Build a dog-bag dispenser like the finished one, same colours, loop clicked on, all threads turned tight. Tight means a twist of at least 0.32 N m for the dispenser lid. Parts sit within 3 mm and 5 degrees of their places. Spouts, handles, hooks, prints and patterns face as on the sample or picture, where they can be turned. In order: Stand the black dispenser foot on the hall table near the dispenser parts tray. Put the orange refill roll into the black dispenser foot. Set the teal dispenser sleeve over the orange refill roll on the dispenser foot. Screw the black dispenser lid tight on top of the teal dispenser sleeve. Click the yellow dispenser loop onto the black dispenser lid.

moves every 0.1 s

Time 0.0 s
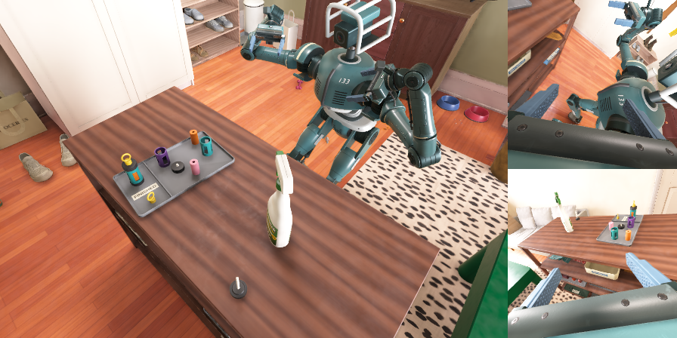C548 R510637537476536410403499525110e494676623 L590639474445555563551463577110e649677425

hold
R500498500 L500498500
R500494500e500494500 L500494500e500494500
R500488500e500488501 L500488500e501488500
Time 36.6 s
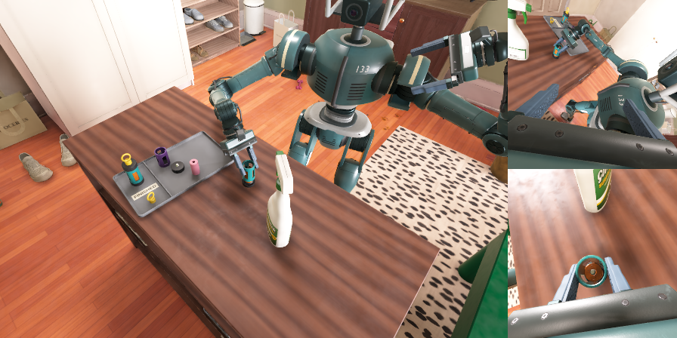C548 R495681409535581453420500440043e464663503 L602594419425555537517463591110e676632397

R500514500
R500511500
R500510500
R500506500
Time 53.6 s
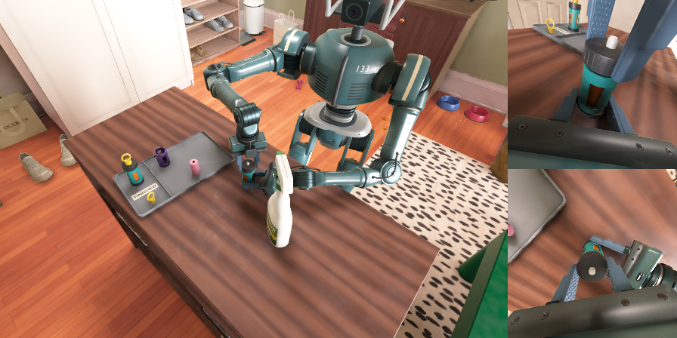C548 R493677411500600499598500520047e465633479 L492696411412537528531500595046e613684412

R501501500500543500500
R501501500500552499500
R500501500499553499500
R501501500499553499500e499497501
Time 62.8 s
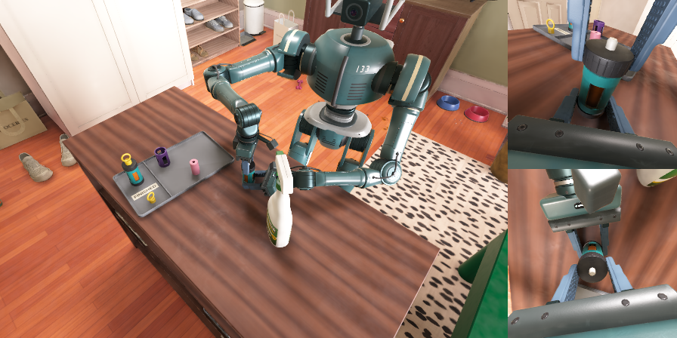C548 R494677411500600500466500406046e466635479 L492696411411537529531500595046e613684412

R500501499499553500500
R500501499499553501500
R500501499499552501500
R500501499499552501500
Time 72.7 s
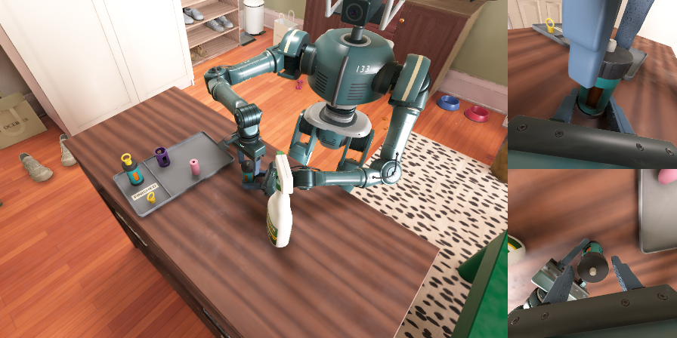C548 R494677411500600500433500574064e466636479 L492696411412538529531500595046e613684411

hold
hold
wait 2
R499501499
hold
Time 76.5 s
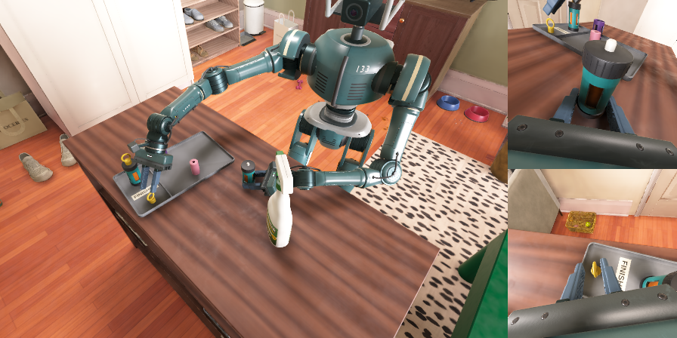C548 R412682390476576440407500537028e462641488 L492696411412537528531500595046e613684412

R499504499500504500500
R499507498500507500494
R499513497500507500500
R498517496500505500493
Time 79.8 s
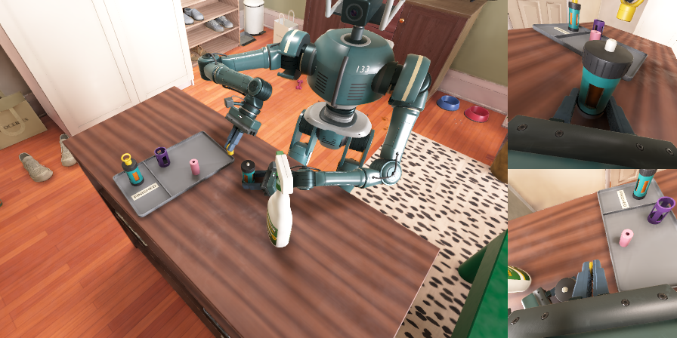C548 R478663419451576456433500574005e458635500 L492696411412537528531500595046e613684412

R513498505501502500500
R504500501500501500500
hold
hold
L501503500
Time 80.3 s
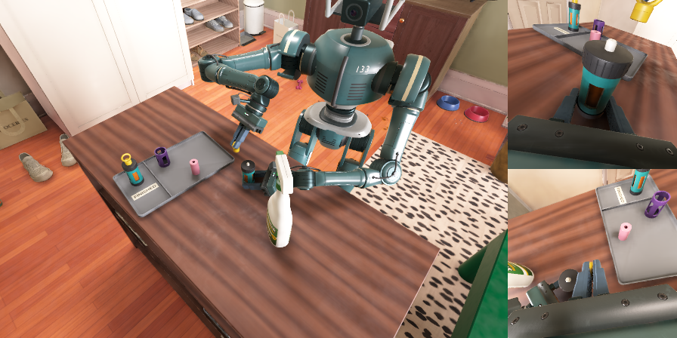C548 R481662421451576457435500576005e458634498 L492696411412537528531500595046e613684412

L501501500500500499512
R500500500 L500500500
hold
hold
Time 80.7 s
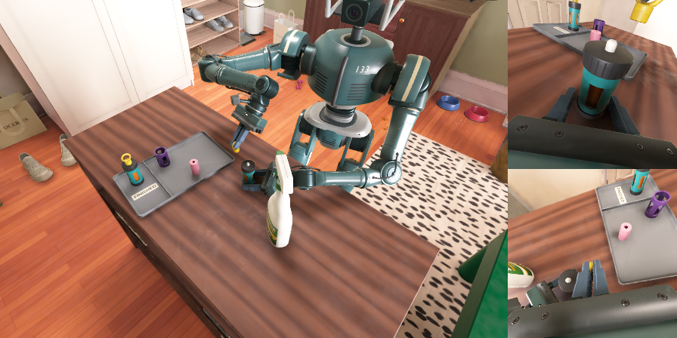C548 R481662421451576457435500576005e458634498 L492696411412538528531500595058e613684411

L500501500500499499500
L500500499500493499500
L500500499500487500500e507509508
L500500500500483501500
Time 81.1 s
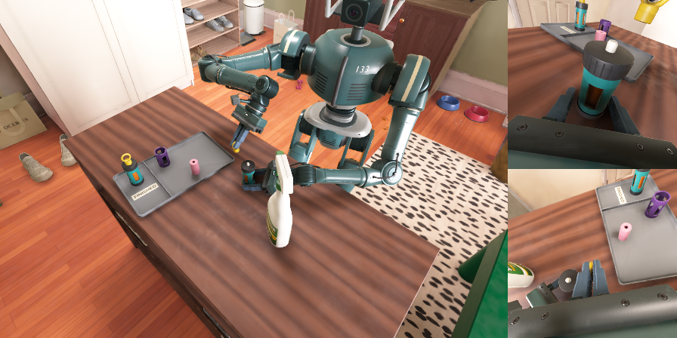C548 R481662421451576457435500576005e458634498 L492696411410539520521500598058e614686412

L500498500500482501500
L500498499500483501500
L500499498500485500500
L500500498500491500500
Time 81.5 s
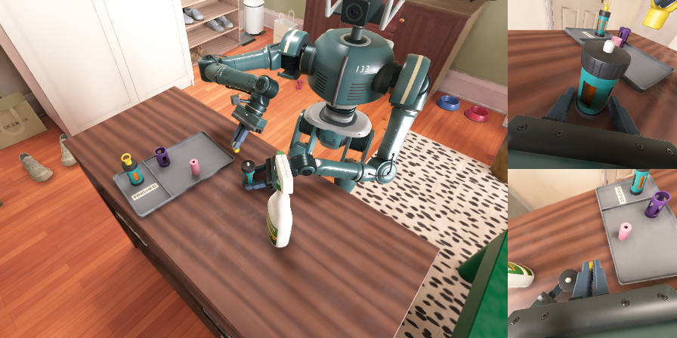C548 R481662421451576457435500576005e458634498 L492696410408538497497500600058e615693422

hold
hold
hold
L499500500500500500479
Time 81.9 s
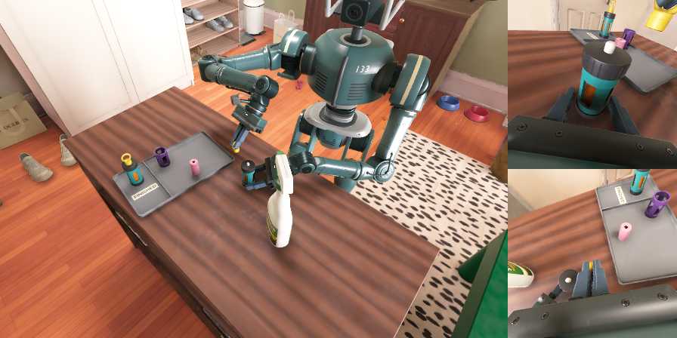C548 R481662421451576457435500576005e458634498 L492696410408538494494500600058e614694424

hold
L500500500
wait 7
L500501500
hold
hold
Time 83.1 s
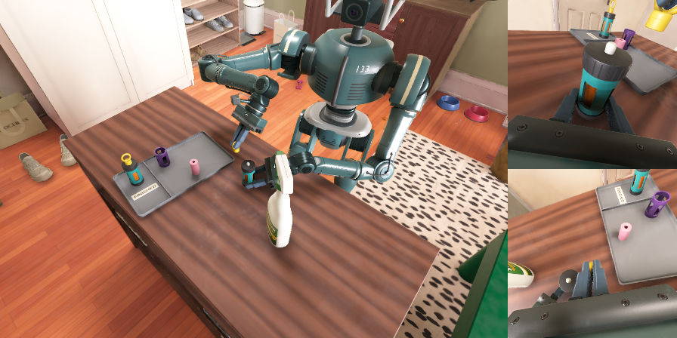C548 R481662421451576457435500576005e458634498 L492696410408538494494500600046e614694424

L500502501500507500500
L500502502500513499500
L501503501500517499500
L501503500499518499500
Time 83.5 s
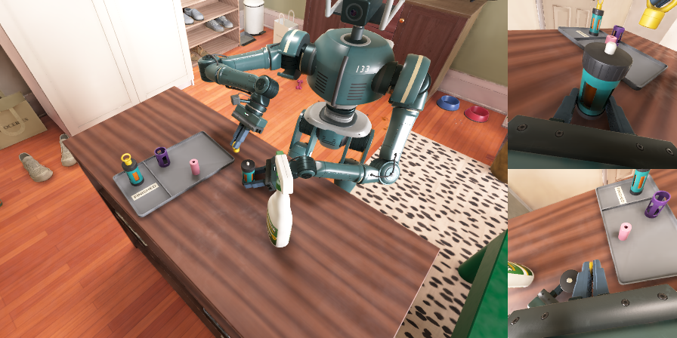C548 R481662421451576457435500576005e458634498 L492696411408538509510500600046e615688415

L501503499499517499500
L501504499500515499500
L501506500499510499500
L501508500
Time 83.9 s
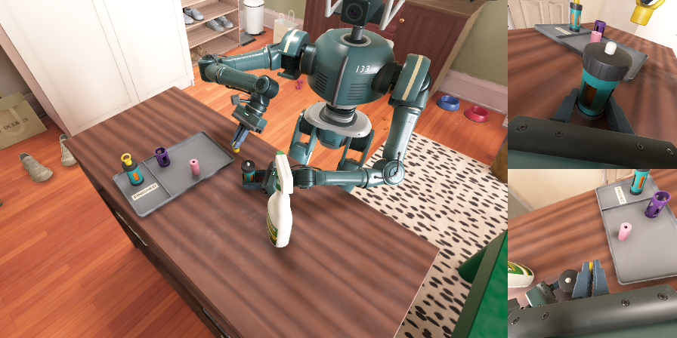C548 R481662421451576457435500576005e458634498 L492695411412537528530500595046e614682409

hold
L500508500500500498500
hold
hold
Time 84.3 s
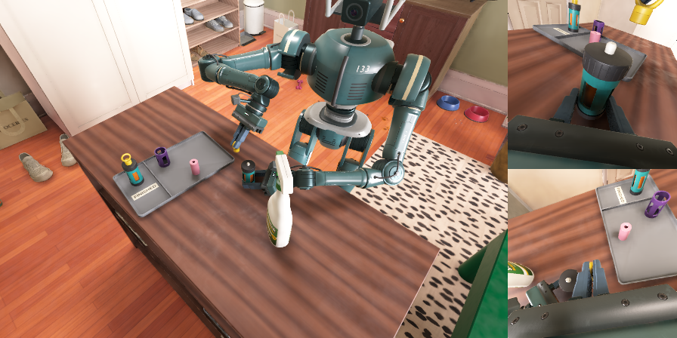C548 R481662421451576457435500576005e458634498 L492695411412537529531500595046e614682409

R507501491
R515501482500499500500
R520501475
R520502475500499500500
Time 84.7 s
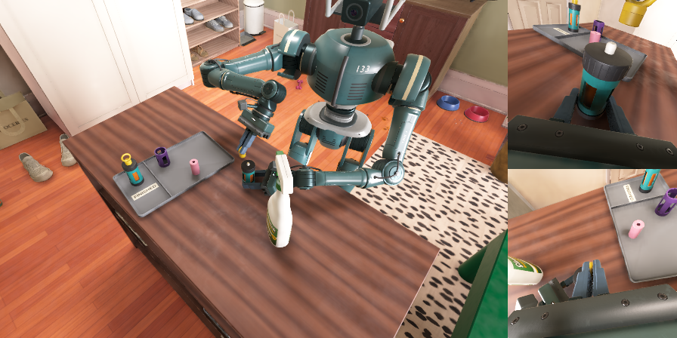C548 R488662413451576457434500575005e461635489 L492695411412537529531500595046e614682409

R515504482500499500500
R508507490500499500500
R503510496
R500512499
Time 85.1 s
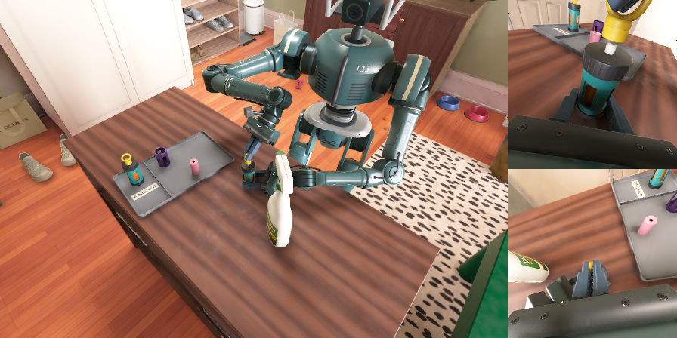C548 R491665409452576457433500574005e464636483 L492695411412537529531500595046e614682409

R499512500
R499512500
R499512499
R499514500
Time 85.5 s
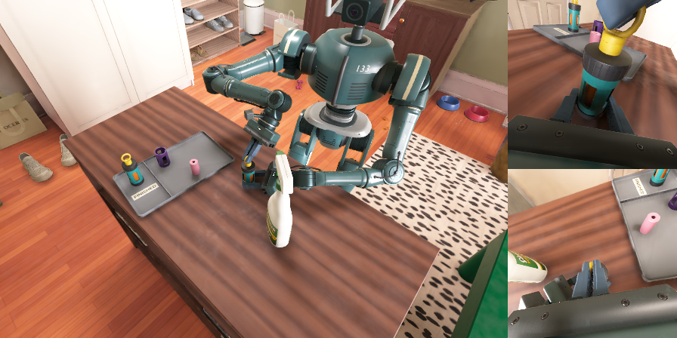C548 R491668409451575456433501574005e464638483 L492696411412537528531500595046e613682409

R499515500
hold
hold
R499519499
R499523499
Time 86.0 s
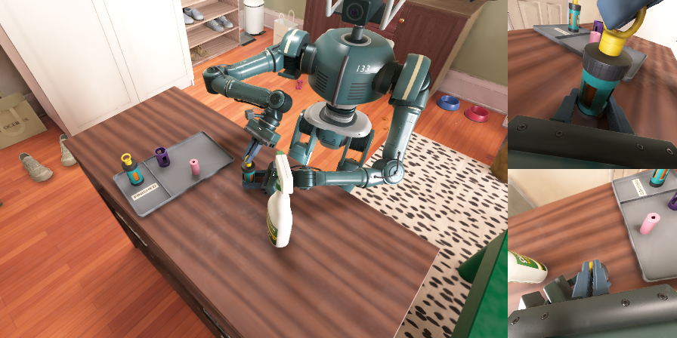C548 R492668409450574455433501575005e464638483 L492696411411537528531500595046e613682409

R499526500
R498528499
R498530499
hold
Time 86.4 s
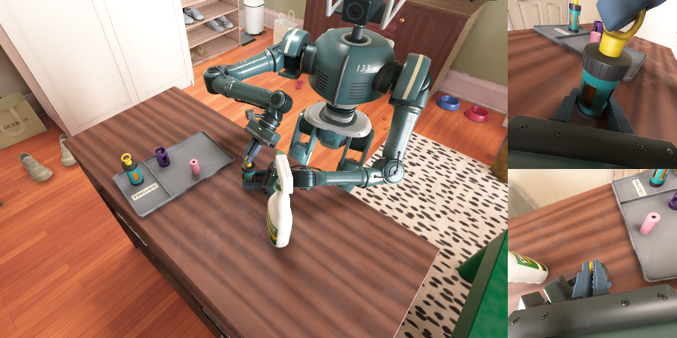C548 R492668409450573454434502575005e464639484 L492696411411537528530500595046e613682410

R498503497501500500500 L498503498500500500500
R498503497501500499500
hold
R499503500 L499503499500500499500
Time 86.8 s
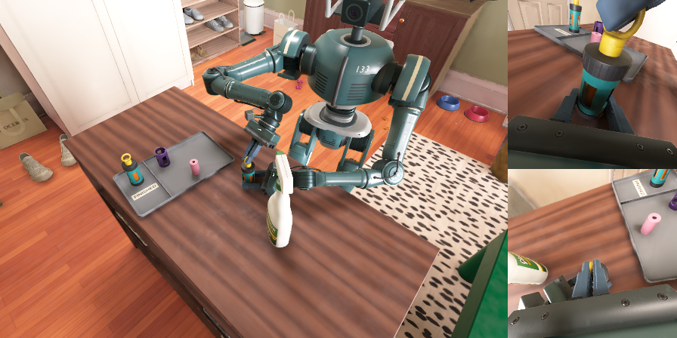C548 R491668409450574455434501575005e464639483 L492695410411537528530500595046e614682409

hold
hold
R500503501502499499500 L499506500
R500503502503499499500 L499509500
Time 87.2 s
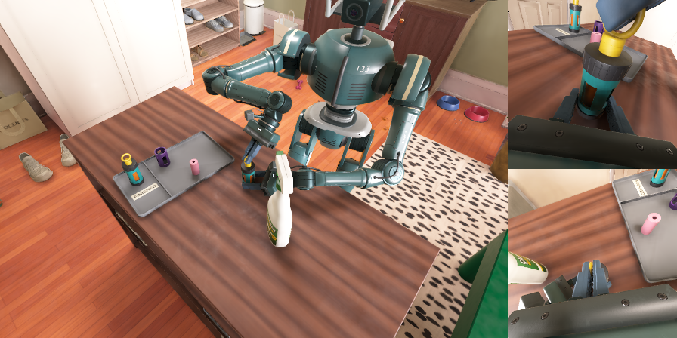C548 R491668409451574455433501575005e464639483 L492695410411537528530500595046e613682409

R499503502503499499500 L499510500
hold
R499501502
R500500502
hold
R500499501 L500510499
hold
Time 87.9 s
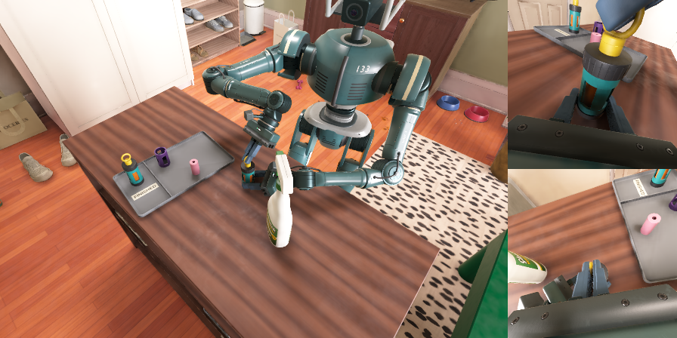C548 R491668409451575455433500574005e463638484 L492695411411536528530500595046e613682410

hold
R500501502 L500507499
R500502502502500499520 L500504499500500499518
R500503502
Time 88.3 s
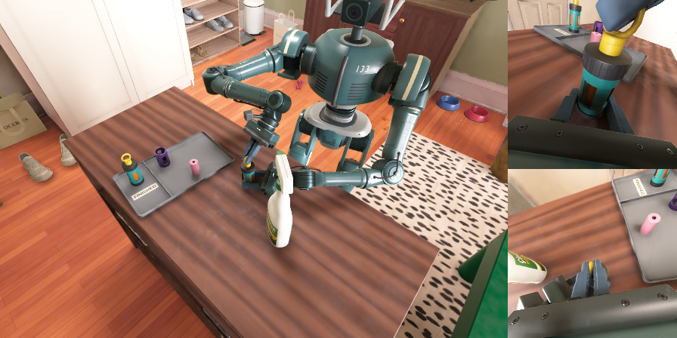C548 R491668409451575456433500574011e463638484 L492696410411537528530500595051e613682409

hold
hold
R501500500 L501500500
R504491504e500490498 L511498497
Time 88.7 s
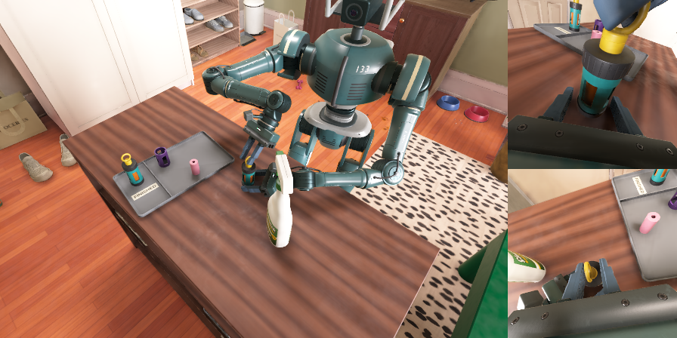C548 R491668410452576457433500574025e464638483 L492696410412537528530500595064e614682409

R509480508500500500506e499477498 L524496492500500500506
R517470515 L536490488
R522467520 L540484488
R521476519e503456498 L534485490
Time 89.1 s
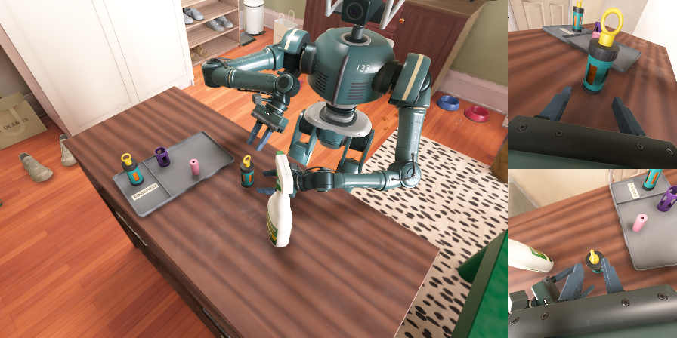C548 R499656416452576456433500574031e464630481 L507691405411537528530500595070e626682406

R516485515e502454502 L524488493
R507493510e502475503 L513493497
Re501493501 L504498499500500500503
R499500500
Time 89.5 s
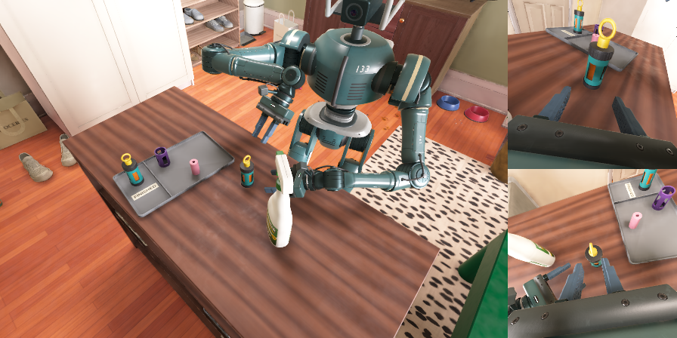C548 R502653419452576456433500574031e465617482 L512689404411537528530500595073e633681404

hold
L500500500
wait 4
R501499501
hold
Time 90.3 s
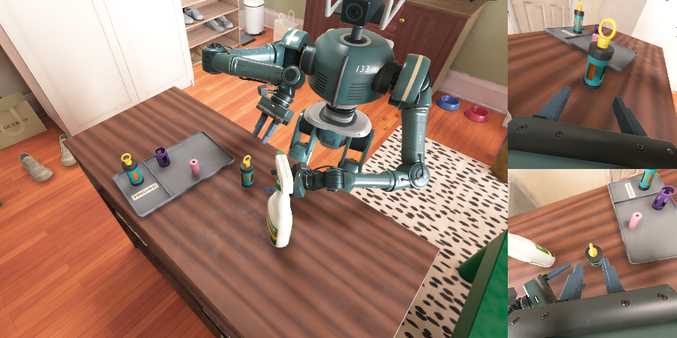C548 R502653420452576456433500574031e465617482 L512689404411537528530500595073e633681404

hold
hold
hold
hold
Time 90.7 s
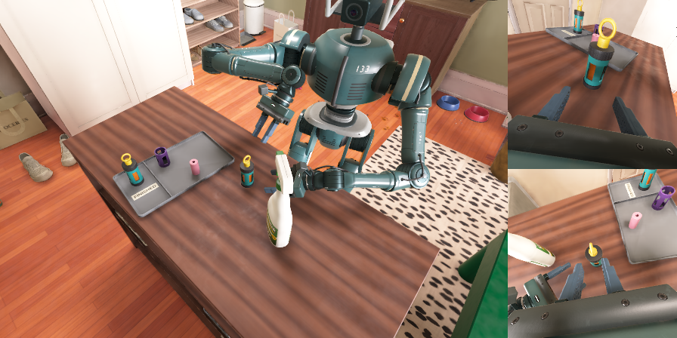C548 R502653420452576456433500574031e465617482 L512689404411537528530500595073e633681404

hold
hold
hold
hold
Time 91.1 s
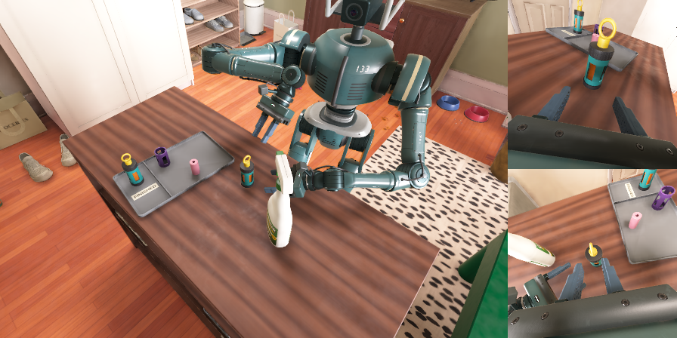C548 R502653420452576456433500574031e465617482 L512689404411537528530500595073e633681404

done
